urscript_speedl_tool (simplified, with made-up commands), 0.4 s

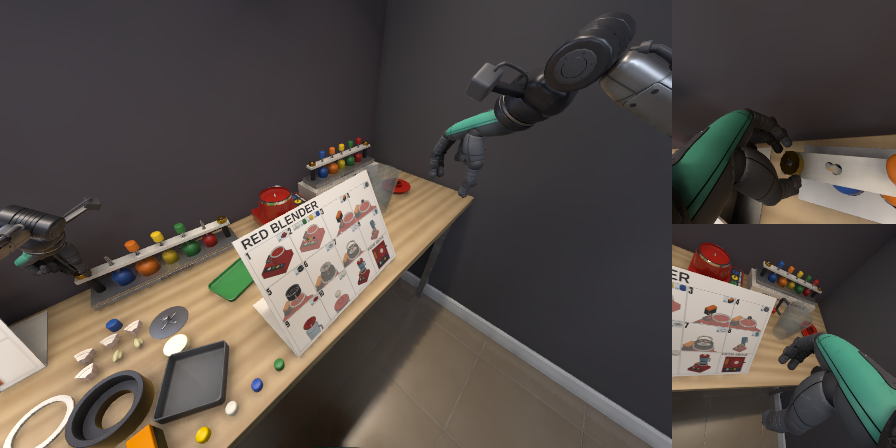R 218 204 387, -1 100 -1, -26 1 97, 63, tips 15 7 125, 24 85 125, 6 85 125, -10 40 66, -22 39 59. L -666 458 374, 0 100 2, 96 0 -28, 36, tips 15 -21 124, 23 -72 125, 6 -72 125, -10 -40 65, -21 -39 59. Base. Head 0 36. Camera 571, 0 63 78, 100 0 0

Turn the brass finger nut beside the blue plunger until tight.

right: speedl(in_tool([0.000, 0.000, 0.000, 0.00, 0.00, 0.00]), a=5)
right: rq_move(88)
right: set_thumb([0.000, 0.000, 0.000])
right: set_index([0.000, 0.000, 0.000])
right: set_middle([0.000, 0.000, 0.000])
right: set_ring([0.000, 0.000, 0.000])
right: set_little([0.000, 0.000, 0.000])
left: speedl(in_tool([0.001, 0.002, 0.005, 0.00, 0.00, -0.36]), a=5)
left: rq_move(159)
left: set_thumb([0.000, 0.000, 0.000])
left: set_index([0.000, 0.000, 0.000])
left: set_middle([0.000, 0.000, 0.000])
left: set_ring([0.000, 0.000, 0.000])
left: set_little([0.000, 0.000, 0.000])
set_base([0.000, 0.000, 0.000])
set_head([0.00, 0.00])
